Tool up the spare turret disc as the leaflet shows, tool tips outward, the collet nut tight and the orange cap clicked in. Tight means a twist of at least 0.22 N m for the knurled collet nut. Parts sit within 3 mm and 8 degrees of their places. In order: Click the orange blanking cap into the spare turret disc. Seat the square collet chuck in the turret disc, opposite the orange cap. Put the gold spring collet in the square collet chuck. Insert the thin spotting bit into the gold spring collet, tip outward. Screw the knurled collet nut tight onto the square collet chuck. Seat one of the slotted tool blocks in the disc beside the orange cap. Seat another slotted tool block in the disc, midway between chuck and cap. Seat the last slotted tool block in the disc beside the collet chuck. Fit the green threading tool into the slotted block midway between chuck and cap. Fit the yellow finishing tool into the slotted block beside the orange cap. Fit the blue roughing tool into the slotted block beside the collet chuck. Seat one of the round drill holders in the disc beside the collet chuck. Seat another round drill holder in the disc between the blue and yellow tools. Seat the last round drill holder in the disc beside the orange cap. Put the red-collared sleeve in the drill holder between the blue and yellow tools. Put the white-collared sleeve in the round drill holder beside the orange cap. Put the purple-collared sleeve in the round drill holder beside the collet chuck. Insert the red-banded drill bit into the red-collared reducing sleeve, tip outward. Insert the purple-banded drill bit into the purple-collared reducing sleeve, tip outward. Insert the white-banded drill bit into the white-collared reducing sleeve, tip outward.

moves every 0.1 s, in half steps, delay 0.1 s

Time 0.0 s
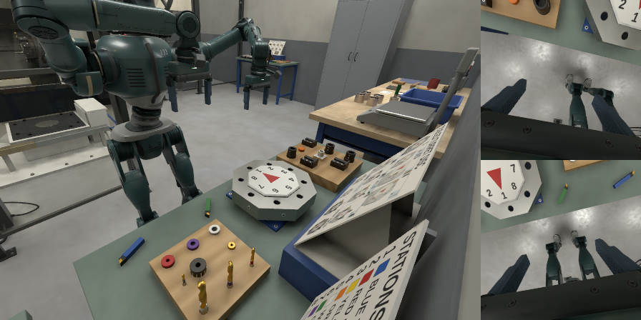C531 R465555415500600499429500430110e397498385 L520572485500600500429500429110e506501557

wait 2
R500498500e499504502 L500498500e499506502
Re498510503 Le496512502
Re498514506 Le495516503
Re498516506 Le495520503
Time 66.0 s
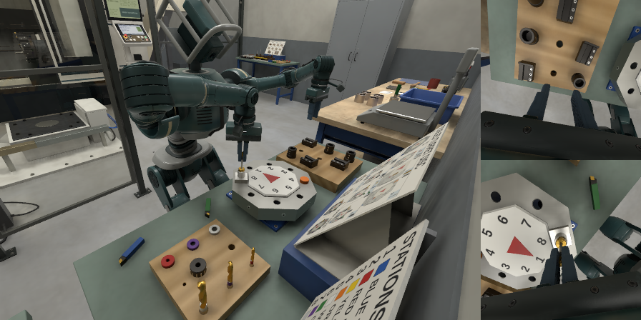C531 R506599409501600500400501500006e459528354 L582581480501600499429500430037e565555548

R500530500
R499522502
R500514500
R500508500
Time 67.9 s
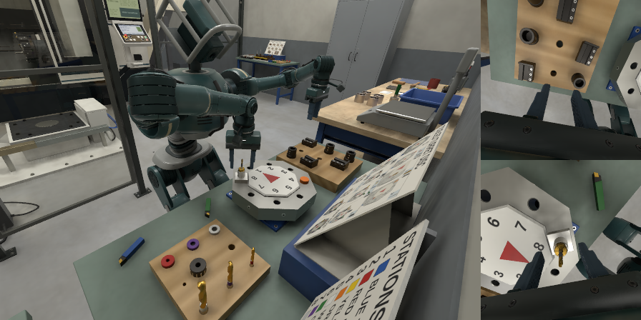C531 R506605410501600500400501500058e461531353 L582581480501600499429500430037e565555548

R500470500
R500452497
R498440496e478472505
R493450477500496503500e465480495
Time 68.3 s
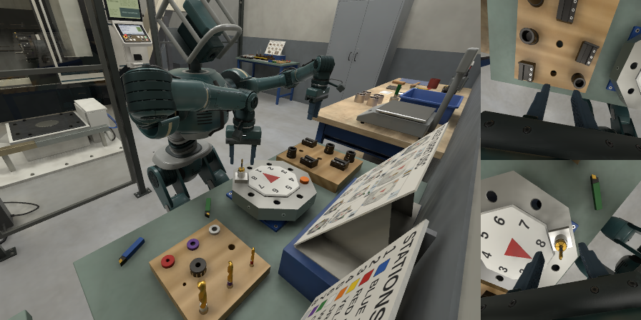C531 R506599409501600500400501500058e459529353 L582581480501600499429500430037e565555548

R485476445500492503500
R478502416500486500500
R471522398500482500500
R468532390500478500500e409548466
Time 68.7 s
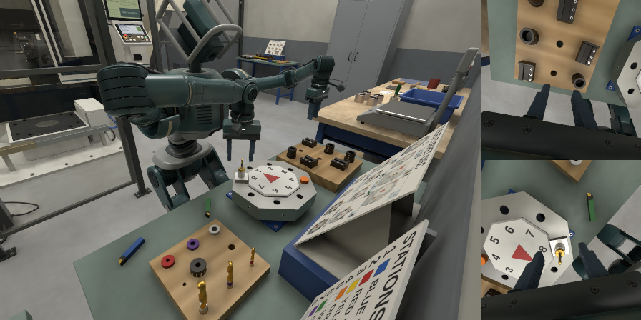C531 R502594396500600500400500492058e443532347 L582581480501600499429500430037e565555548

R465536387500478500500e409546476
R465538387498478499500e416546484
R463538386498478499500
R462536388497478500500
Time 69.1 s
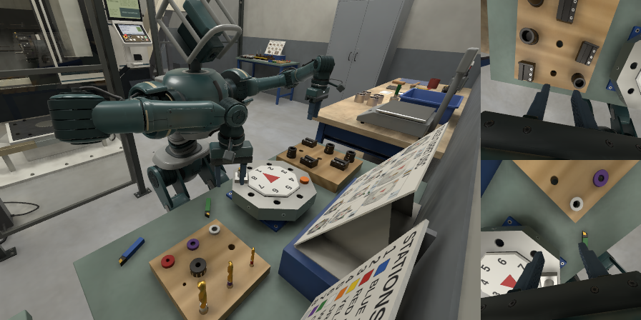C531 R496601374500600500402500478058e429540343 L582581480501600499429500430037e565555548

R462536388497478500500
R460536386499478502500
R459536388500478500500
R462534400498482499500e460516509
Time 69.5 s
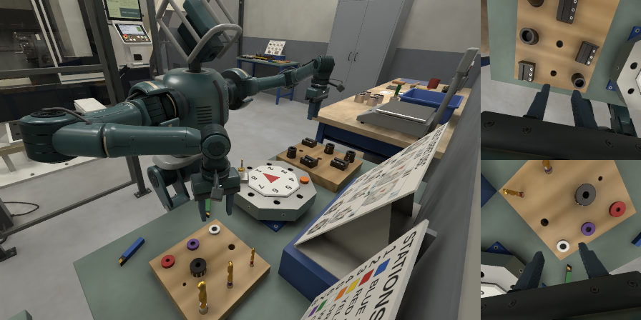C531 R488609350499600500407500463058e414549342 L582581480501600499429500430037e565554548

R468532418497486500500
R478526441497490500500
R486522463
R492516481
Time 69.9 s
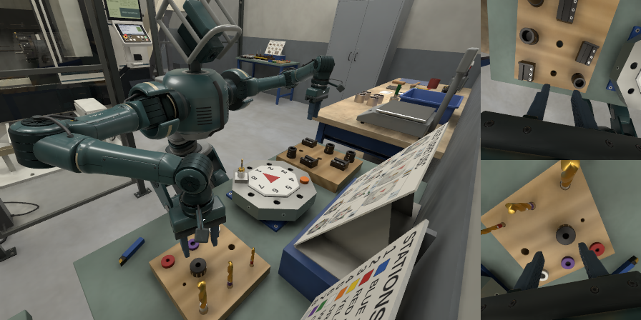C531 R480616332499600500412499452058e408553343 L582581480501600499429500430037e565555548

R497512490
R500508497
hold
hold
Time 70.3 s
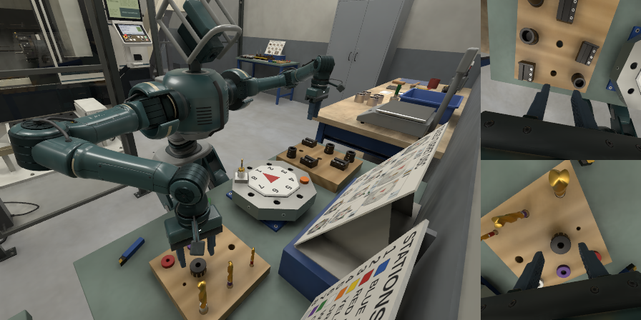C531 R479619329499600500412499452058e407554343 L582581480501600499429500430037e565555548

hold
R500520500
R500542500
R500546500
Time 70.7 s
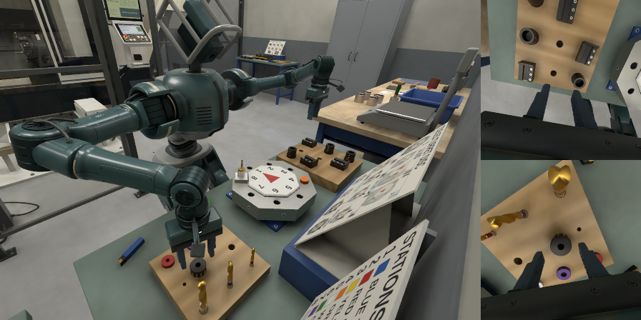C531 R479622329499600499412499452058e407554343 L582581480501600499429500430037e565555548

R502536501
R500522500
R500512500
R500506500
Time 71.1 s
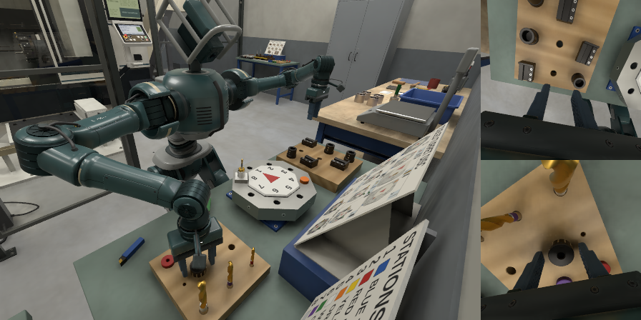C531 R479629329499600499412499452058e409556343 L582581480501600499429500430037e565555548

hold
hold
hold
R500500500498500499460
R500500500498500499460
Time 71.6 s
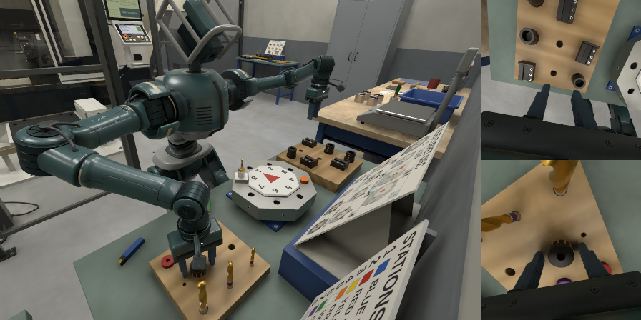C531 R479629329499600499412499452057e409556343 L582581480501600499429500430037e565555548

R500500500500500500460
R500500500500500500460
R500500500500500500490
R500500500500500500490
R500488503500498500490
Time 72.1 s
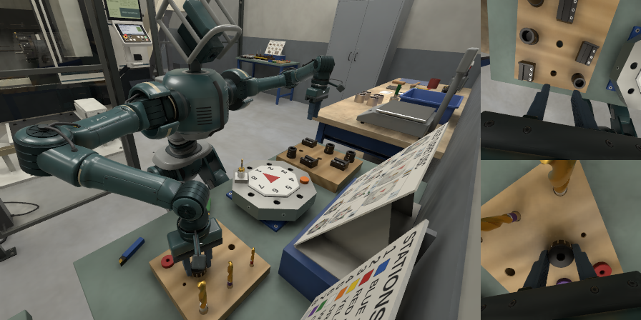C531 R479629329500600499412499452039e408556343 L582581480501600499429500430037e565555548

R503470505500496500500
R511450524500484500500
R522438556502466501500
R535436581500450500500e521472496
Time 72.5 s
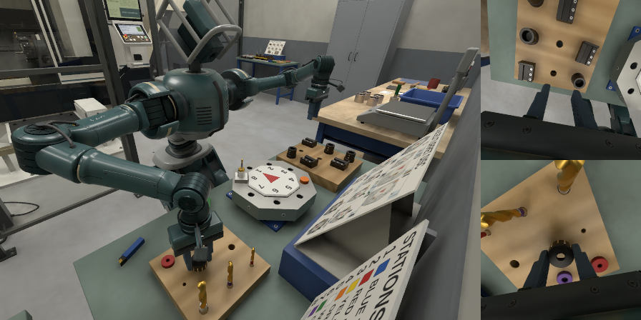C531 R480623332500600499415499447039e408555343 L582581480501600499429500430037e565555548

R541440599500440500500
R542444608502436501500
R541448609502434501500
R541448609500436500500e564460497
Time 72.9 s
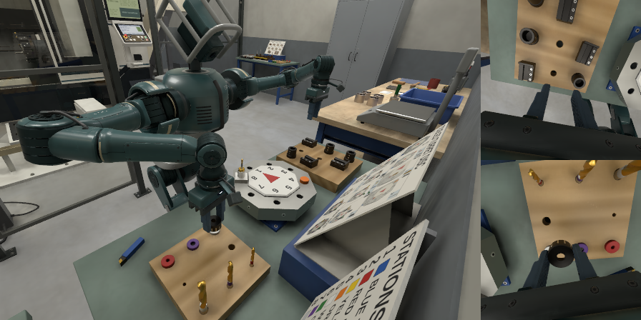C531 R488610352500600499444499417039e415549342 L582581480501600499429500430037e565554548

R539446611500436500500e568454501
R537446611502436501500e576452507
R535448613502436501500
R535448613501436498500
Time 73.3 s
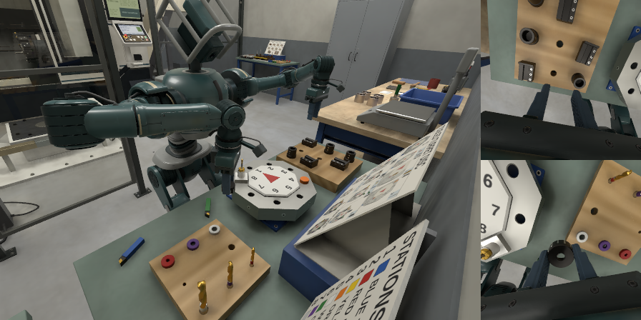C531 R497599376500600499489499401039e430540343 L582581480501600500429500430037e565555548

R533452613501436498500
R530464606502442501500e587462531
R526482592502454501500e579470535
R520500567501470498500e558486526
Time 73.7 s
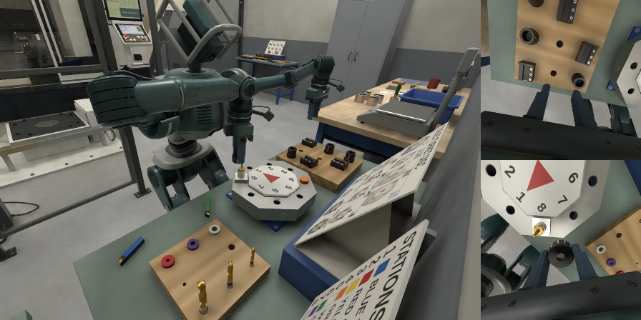C531 R503589399501600499535498406039e449531349 L582581480501600500429500430037e565555548

R511514537501486498500
R505520517
R503516505 L500500500
R502508501
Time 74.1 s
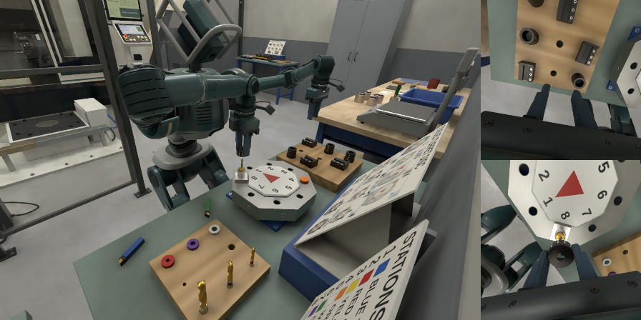C531 R506591409501600499548499412039e458530353 L582581480501600499429500430037e565555548

hold
hold
R500500500
hold
R498504499
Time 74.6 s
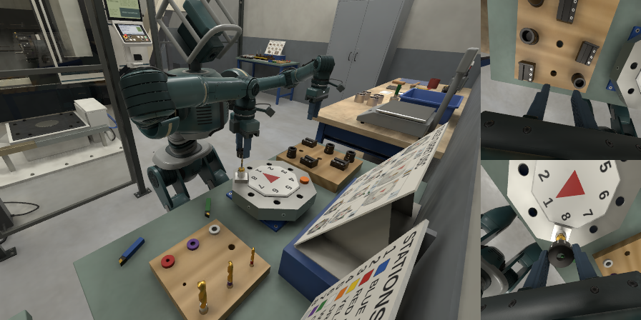C531 R506592410501600499548499412039e459530352 L582581480501600499429500430037e565555548

R498512499
R498520499501500498500
R500524500
R500528500
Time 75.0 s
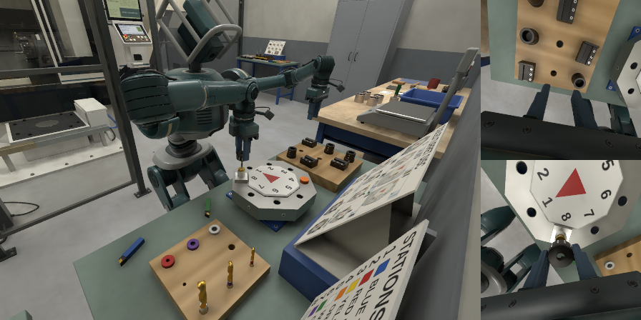C531 R506595409502600500548499412039e459532352 L582581480501600499429500430037e565555548

R500536500
R500538500
R500530500e507508501
R500524500
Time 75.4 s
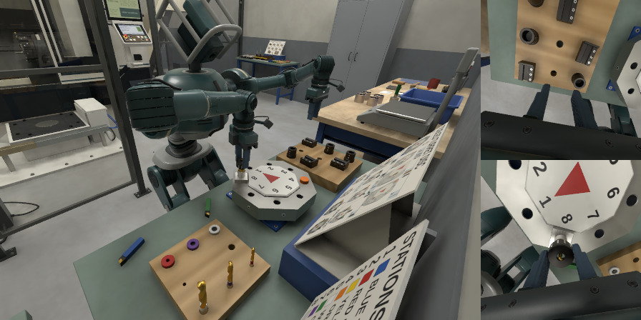C531 R506603409502600500548499412039e461535351 L582581480501600499429500430037e565555548

R500520500
R500518500
R500512500
R500506500
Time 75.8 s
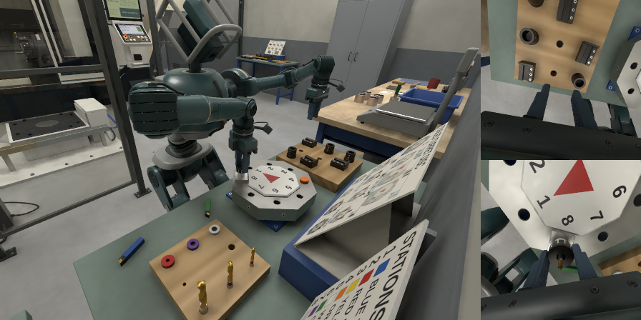C531 R506607409502600500548499412039e462537351 L582581480501600499429500430037e565555548

R500502500
hold
hold
R500502500500528500500
R500502500500560500500
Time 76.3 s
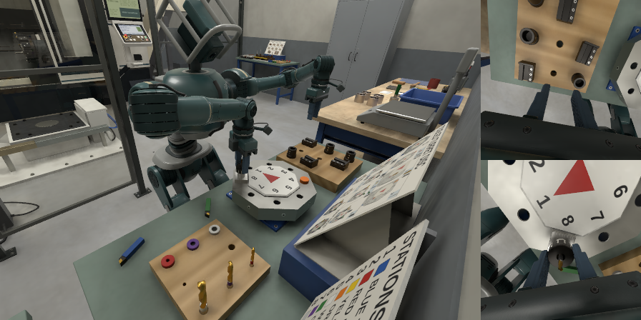C531 R506607410502600500548499412039e462537351 L582581480501600499429500430037e565555548

R500502500500590500500e501484506
R498502499500608500500
R498502499500614500500
R498502499500616500500e499482507
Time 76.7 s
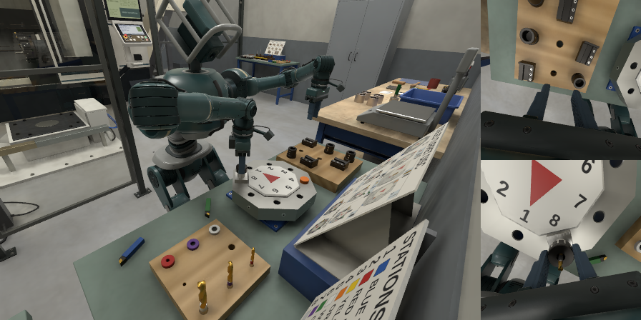C531 R506607410502600499489500401039e462535352 L582581480501600499429500430037e565554548

R498502499500616500500
R498502499500616500500e500476510
R498502499501618498500
R498502499501618498500e497478510
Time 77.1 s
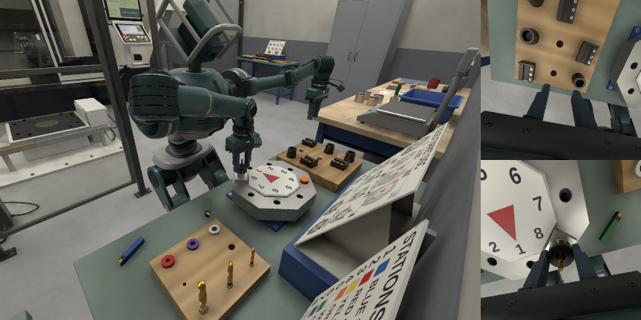C531 R506607410501600499418500443039e462531354 L582581480501600499429500430037e565554548

R498502499500616500500
R500502497500616500500e500476513
R500502497501616498500
R498502499501616498500e498474516
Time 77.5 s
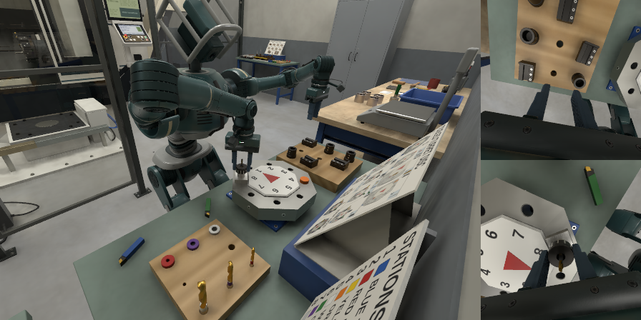C531 R506607410501600499403501526039e462526356 L582581480501600499429500430037e565554548

R500502497500616500500
R500502497500618500500
R500502497500618500500
R500502497498616499500e498468524
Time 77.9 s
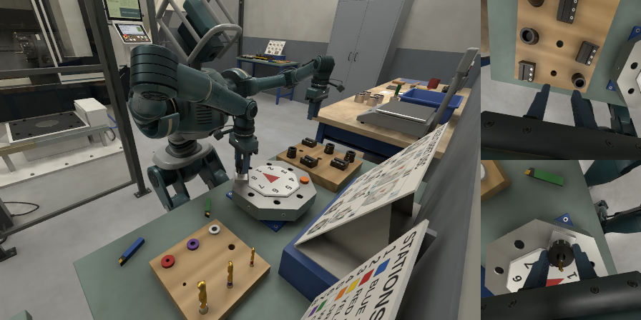C531 R506608410500600500457500590039e461521359 L582581480501600499429500430037e565555548

R500502497498616499500
R500502497500616500500
R500502497500616500500e499464530
R500502497498618499500
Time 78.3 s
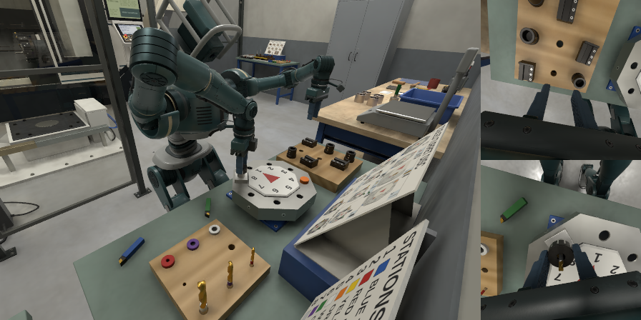C531 R506608410500600501551499586039e461512365 L582581480501600499429500430037e565555548

R500502497498618499500
R501502496500612500500
R501502496500592500500
R501502496498568499500
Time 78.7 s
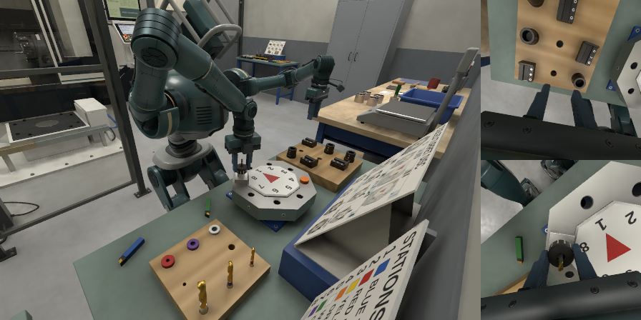C531 R506608410501600501596499529039e460507371 L582581480501600499429500430037e565555548

R501502496498536499500
R501502496498512499500
hold
hold
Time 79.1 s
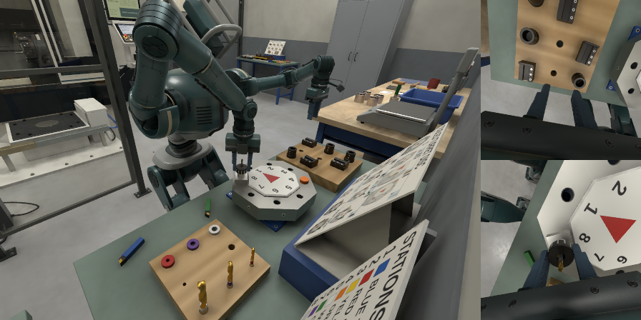C531 R506608410501600501600499497039e460504375 L582581480501600499429500430037e565555548

R501502496498498499512
hold
hold
hold
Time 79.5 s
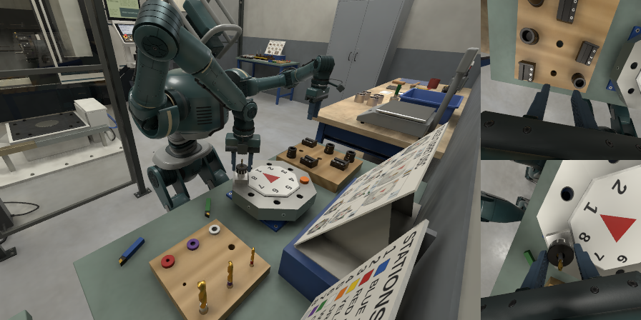C531 R506608409501600501600499497048e460504375 L582581480501600499429500430037e565555548

R500500500498496499500
R500500500500472500500
R499498502500442500500
R499498502500412500500
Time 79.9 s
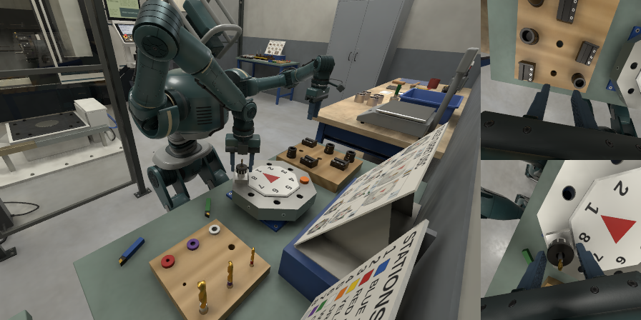C531 R506608409501600500600499506051e460505374 L582581480501600499429500430037e565555548

R499500502499392502500
R502500501499386502500e503532467
R502500501500384500500
R499500502500384500500
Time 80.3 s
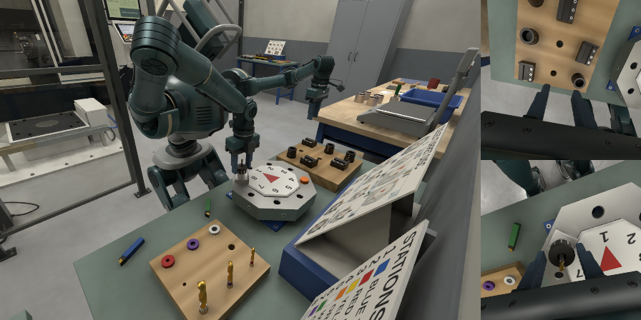C531 R506608410500600500570500572051e461511367 L582581480501600499429500430037e565555548

R497502500500384500500e500530474
R500500500500384500500
R502500501500384500500
R500500500500384500500e502528481
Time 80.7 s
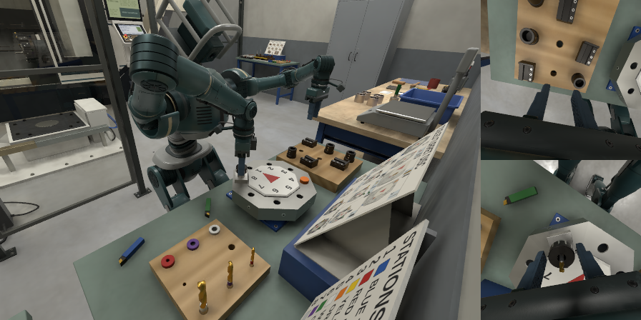C531 R506608410500600499491501600051e461518361 L582581480501600499429500430037e565555548

R500500500500384500500
R499500502500384500500e501524486
R499500502500384500500
R500500500500382500500e500524487
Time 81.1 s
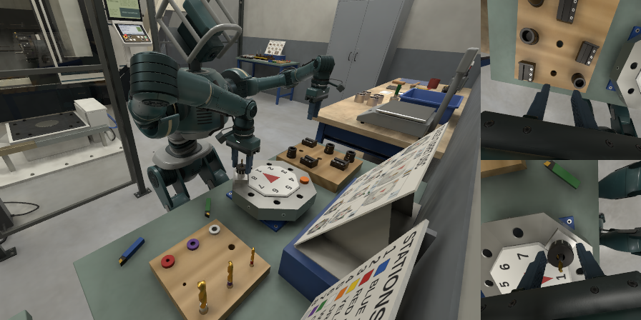C531 R506608410501600499418501558051e461524357 L582581480501600499429500430037e565554548

R502500501500382500500
R502500501500384500500e502520491
R500500500500384500500
R499500502500384500500
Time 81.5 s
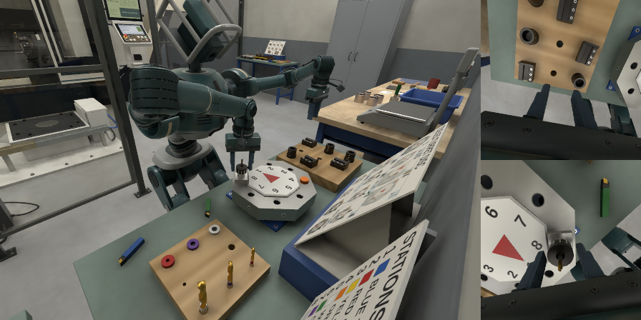C531 R506608410501600499403501474051e462529354 L582581480501600499429500430037e565555548

R499502502500384500500e502518491
R502500501500384500500
R500500500500384500500
R500500500500384500500e499518494
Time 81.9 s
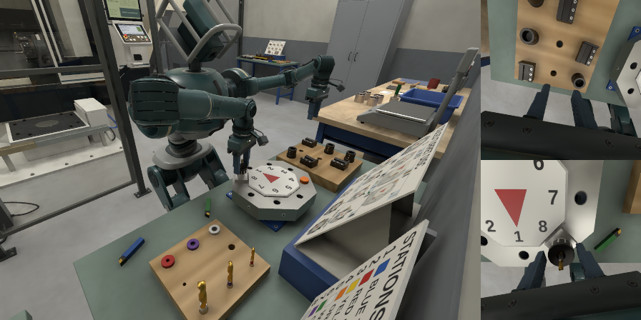C531 R506608410501600500467500406051e462535352 L582581480501600499429500430037e565554548

R500500500500388500500
R500500503500406500500
R500500500500432500500e501506498
R500500500500464500500
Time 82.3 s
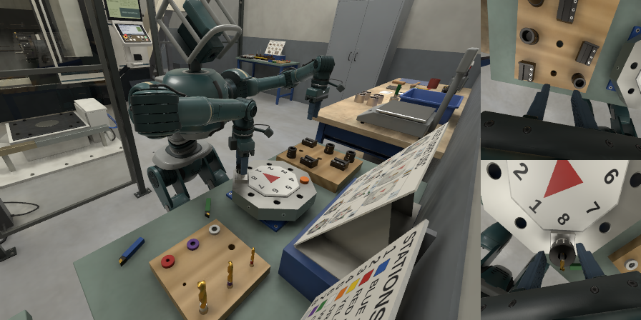C531 R506608410501600500540500408051e462538351 L582581480501600499429500430037e565555548

hold
hold
hold
R500500500500500500460
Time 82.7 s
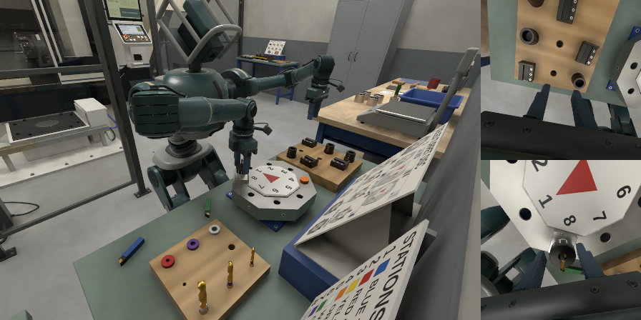C531 R506608410501600500549500413051e462538351 L582581480501600499429500430037e565555548

R500500500500500500460
R500500500500500500460
R498500503500500500461
hold
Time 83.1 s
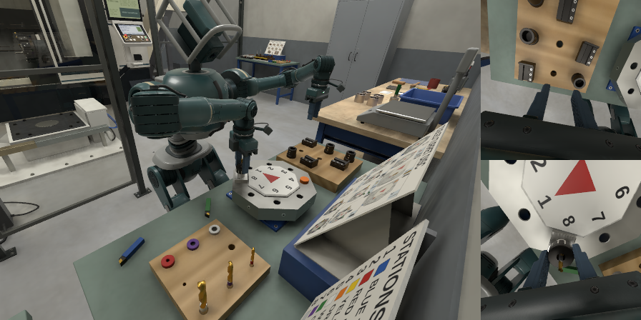C531 R506608410501600500549500413039e462538351 L582581480501600499429500430037e565555548

hold
R499502502500516500500
R498502499500546500500
R500502497500576500500
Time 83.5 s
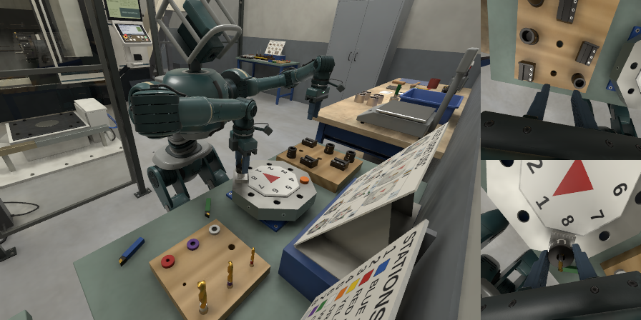C531 R506608410501600500541499409039e462538351 L582581480501600499429500430037e565555548

R500502497500600500500e499484504
R500502497498612499500
R500502497497616500500
R498502499499616502500e501476511
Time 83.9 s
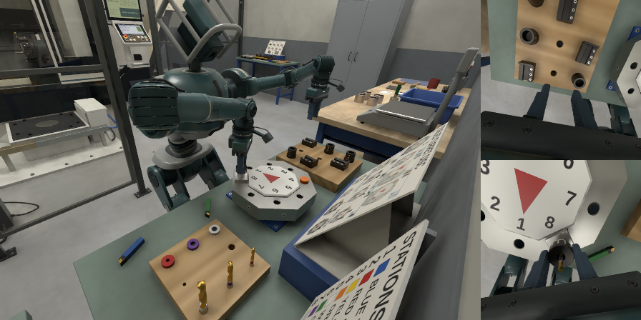C531 R506608410502600500468500405039e462535352 L582581480501600499429500430037e565554548

R498502499500616500500
R498502499500616500500
R498502499500616500500
R498502499500616500500e500478510
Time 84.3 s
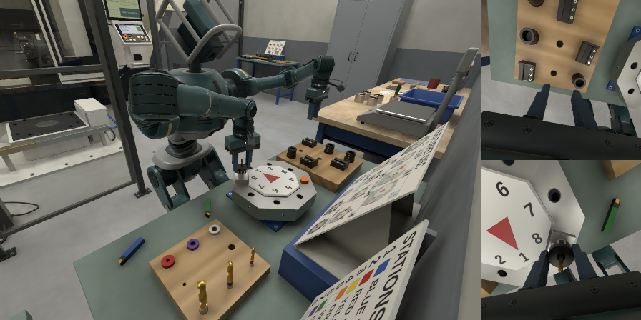C531 R506608410502600499407501463039e462531353 L582581480501600499429500430037e565555548

R498502499500616500500
R500502500500616500500e500474513
R501502498500616500500
R501502498500618500500
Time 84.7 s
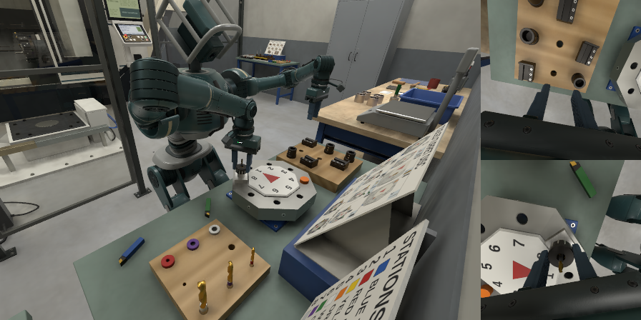C531 R506608410501600499417501556039e462525357 L582581480501600499429500430037e565555548

R501502498501618498500e498474516
R501502498501616498500
R501502498500616500500
R501502498500616500500e499470520
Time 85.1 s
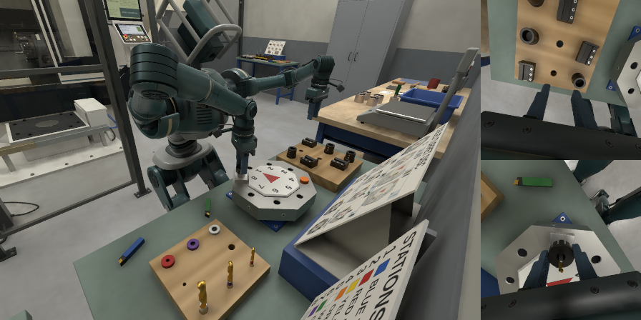C531 R506608410501600499478501598039e461521359 L582581480501600499429500430037e565555548

R501502498500616500500
R500502497500616500500
R501502496501618498500
R501502496498618499500e499462533
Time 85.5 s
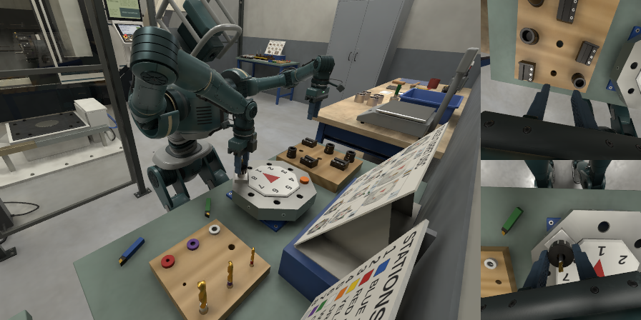C531 R506608410500600500560500580039e461515364 L582581480501600499429500430037e565555548

R501502496498616499500
R501502496498602499500
R501502496498580499500
R501502496498552499500
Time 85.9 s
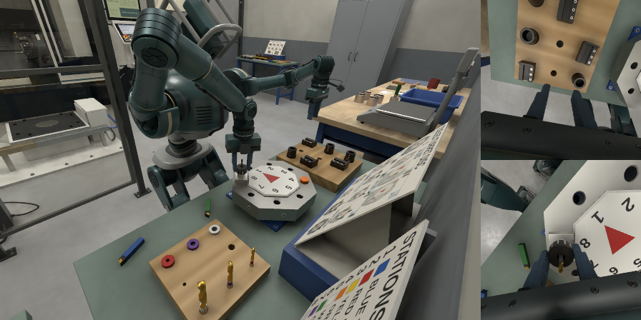C531 R506608410501600500599499513039e461508370 L582581480501600499429500430037e565554548

R501502496498524499500
hold
hold
R501502496498498499512
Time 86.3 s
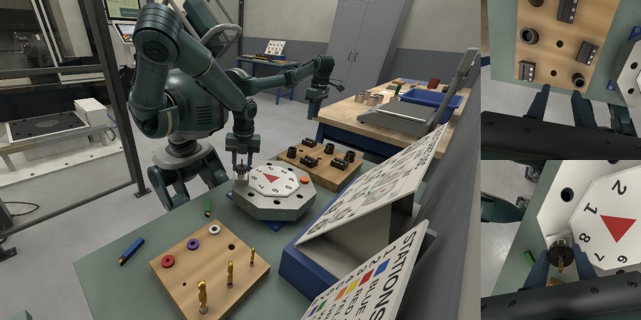C531 R506608410501600500600499497039e461506373 L582581480501600499429500430037e565554548

hold
hold
hold
R500500500500496500500
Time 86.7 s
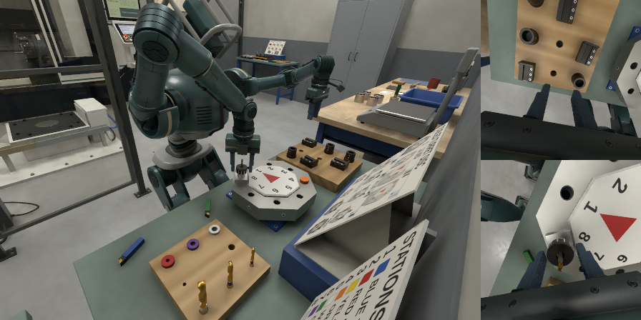C531 R506608409501600500600499497051e461506373 L582581480501600499429500430037e565554548

R500500500500472500500
R500500500500442500500
R499500502500412500500
R499500502500392500500e499530469
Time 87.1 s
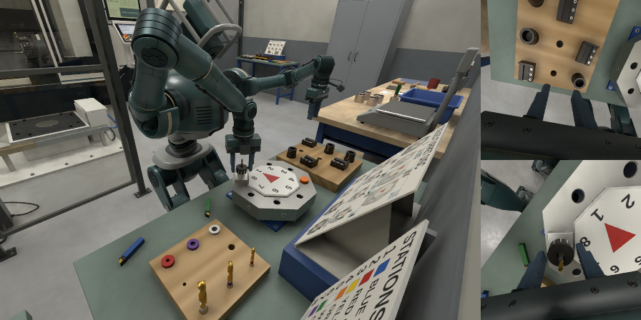C531 R506608409501600500596499527051e461508370 L582581480501600499429500430037e565554548

R500500500500386500500
R502500501499384502500
R500500503499384502500
R499500502500384500500e501528480
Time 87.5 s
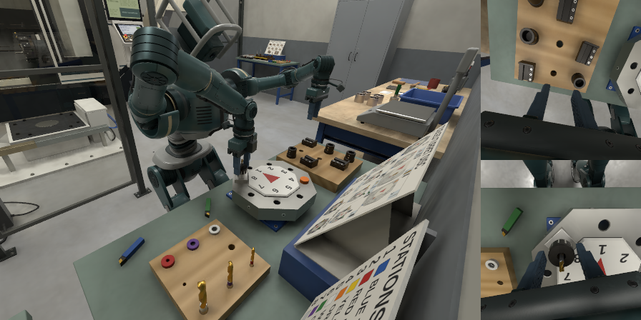C531 R506608410500600499543500590051e461515364 L582581480501600499429500430037e565554548

R498500499500384500500
R500500500500384500500
R502500501500384500500e502526484
R500500500500384500500
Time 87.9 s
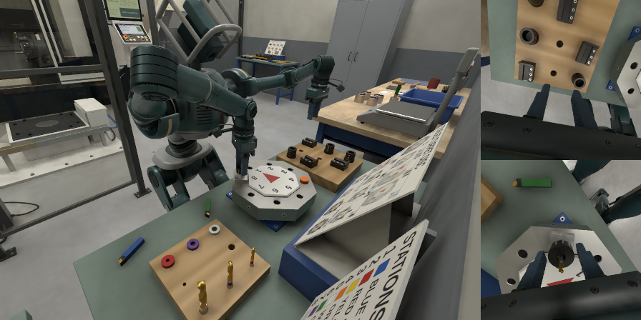C531 R506608410501600499460501592051e461521359 L582581480501600499429500430037e565555548

R499500502500384500500
R499502502500384500500e503524487
R500500500500384500500
R500500500499382502500e502520491
